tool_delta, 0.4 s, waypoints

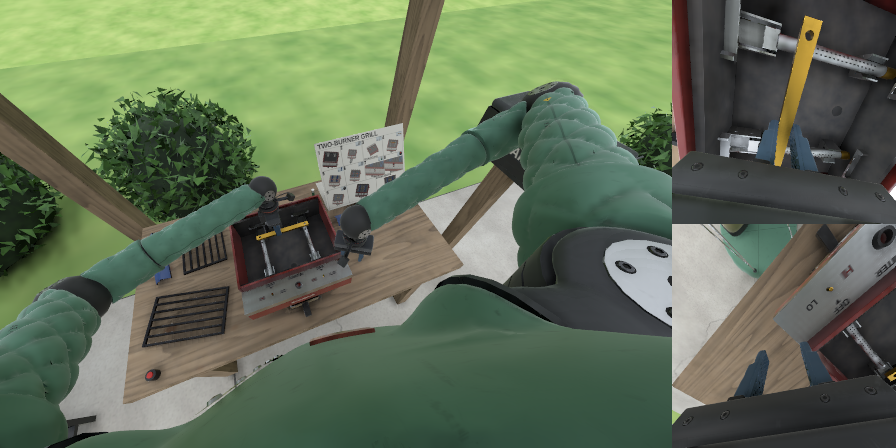R 55 684 331, 0 100 2, -98 0 19, 45. L -227 746 472, 4 99 -12, 36 -13 -93, 17. Base. Head -21 56. Camera 892, 0 83 56, 100 0 0

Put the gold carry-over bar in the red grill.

R499500500 L500499502500500500483 B500500500 E500500
